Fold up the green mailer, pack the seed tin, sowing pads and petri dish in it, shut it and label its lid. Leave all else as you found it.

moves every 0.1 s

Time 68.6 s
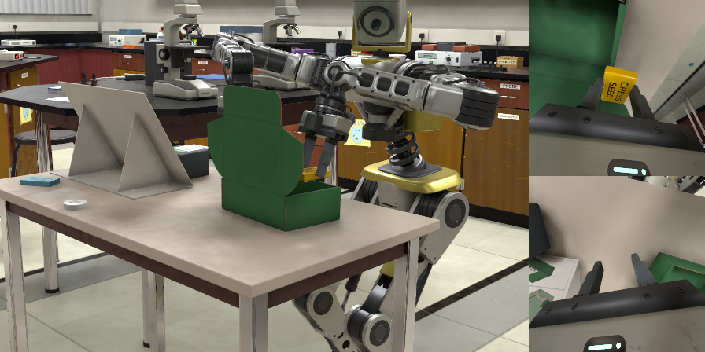C513 R485588716500600500593500463050e473527787 L525586628473594479560499420047e605548615

L468515529
L472517524
L481514516
L490509508
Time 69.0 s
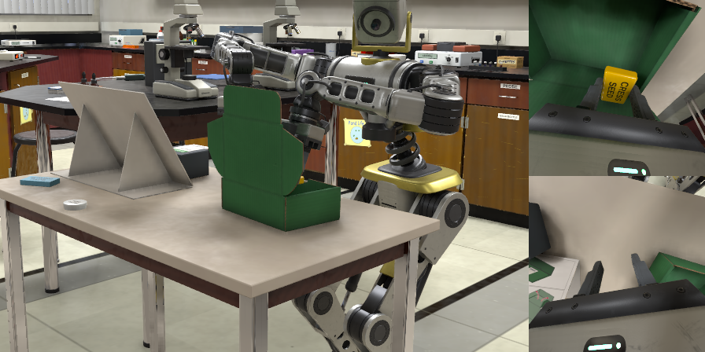C513 R485588716500600500593500463050e473527787 L512593640473594479560499420047e590551617

L496504503
hold
hold
hold
hold
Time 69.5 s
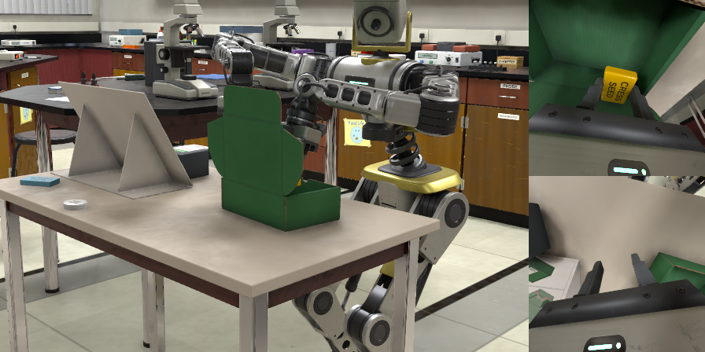C513 R485588716500600500593500463050e473527787 L511594641473594479560500420047e589552618

L500517500e502505500
L500534500e504512500
L500541499e503515501
L500538500
